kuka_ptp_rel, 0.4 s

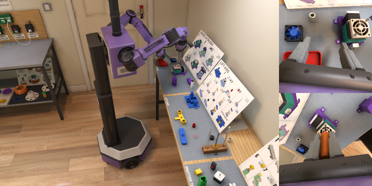R joints 117 4 52 76 106 79 81, 541 -3 162, 0 0 -100, -76 -65 0, 20. L joints 95 53 57 126 13 54 66, 497 125 71, 62 -27 -73, -40 -92 0, 70. Torso joints 754. Base. Camera -204 -1418 1119, 20 74 -64, 95 -30 -5

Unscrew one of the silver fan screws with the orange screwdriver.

R: PTP_REL {A1 1.21, A2 -0.92, A3 -1.95, A4 0.09, A5 2.93, A6 -1.56, A7 43.78}
R: GRIP(0.0)
